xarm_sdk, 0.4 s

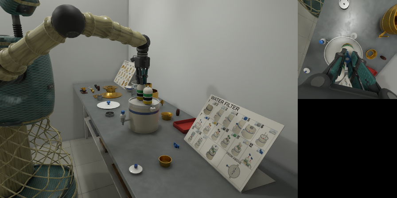R 757 32 295, 0 0 -100, 76 65 0, 15. Base. Camera 832 -1134 557, -2 95 -31, 100 3 4
arm.set_servo_cartesian([757.4, 31.8, 295.4, 179.7, -0.1, 130.9])
arm.set_gripper_position(116)
base.move(0.0, 0.0, 0.0)

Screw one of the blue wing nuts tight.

arm.set_servo_cartesian([757.7, 32.9, 293.1, 179.9, -0.2, 79.8])
arm.set_gripper_position(0)
